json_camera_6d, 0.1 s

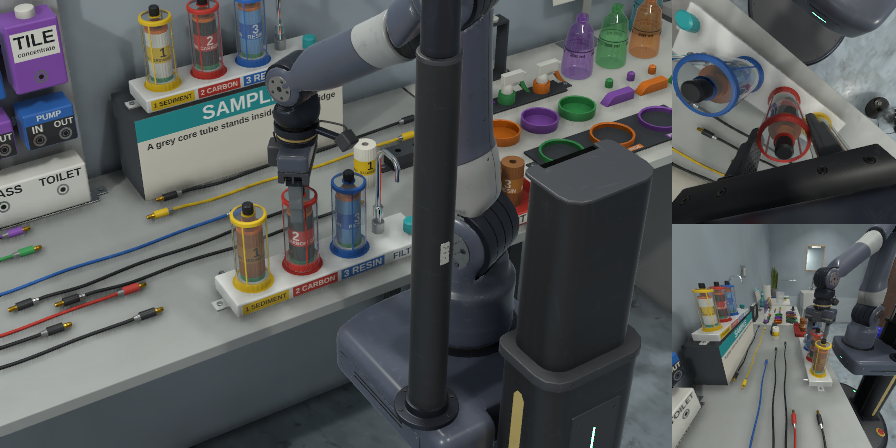R -57 -32 1783, 2 82 58, -12 58 -81, 57. Base. Camera 1949, -2 -82 -58
{"arm": {"position": [-0.057, -0.032, 1.783], "rotation": [0.993, 0.052, -0.104, -0.115, 0.576, -0.809], "gripper": 0.057}, "base": [0.000, 0.000, 0.000]}

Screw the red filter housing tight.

{"arm": {"position": [-0.057, -0.033, 1.784], "rotation": [0.827, 0.313, -0.467, -0.562, 0.488, -0.668], "gripper": 0.047}, "base": [0.000, 0.000, 0.000]}
